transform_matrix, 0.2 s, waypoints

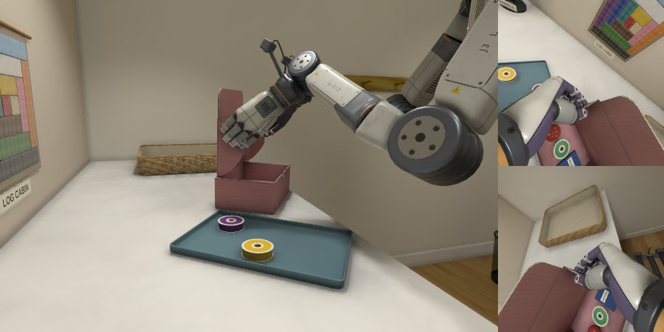R 645 -99 198, 64 57 -52, 43 -82 -37, 4, tips 15 39 125, 21 56 126, 4 59 127, -12 60 122, -28 62 109. L 617 106 198, 77 -38 -52, -20 -90 38, 5, tips 15 -39 124, 21 -57 126, 4 -60 125, -13 -61 121, -27 -61 109. Base. Camera 277 780 265, 39 -90 -20, -92 -40 1
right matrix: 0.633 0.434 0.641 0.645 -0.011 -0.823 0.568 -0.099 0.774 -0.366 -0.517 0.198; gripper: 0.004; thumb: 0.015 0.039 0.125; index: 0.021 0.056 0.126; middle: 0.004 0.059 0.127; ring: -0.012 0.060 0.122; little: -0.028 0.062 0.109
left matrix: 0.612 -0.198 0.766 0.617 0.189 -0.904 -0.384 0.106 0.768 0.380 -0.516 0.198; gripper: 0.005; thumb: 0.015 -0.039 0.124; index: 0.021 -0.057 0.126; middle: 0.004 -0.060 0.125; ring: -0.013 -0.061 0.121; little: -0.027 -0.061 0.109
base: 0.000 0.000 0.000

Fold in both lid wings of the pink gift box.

right matrix: 0.640 0.432 0.635 0.628 -0.007 -0.823 0.567 -0.098 0.768 -0.367 -0.524 0.190; gripper: 0.000; thumb: 0.016 0.052 0.120; index: 0.020 0.048 0.122; middle: 0.004 0.052 0.123
left matrix: 0.615 -0.196 0.764 0.601 0.182 -0.907 -0.380 0.100 0.767 0.373 -0.522 0.191; gripper: 0.000; thumb: 0.016 -0.049 0.120; index: 0.020 -0.049 0.123; middle: 0.004 -0.054 0.123; ring: -0.012 -0.061 0.121; little: -0.027 -0.060 0.109
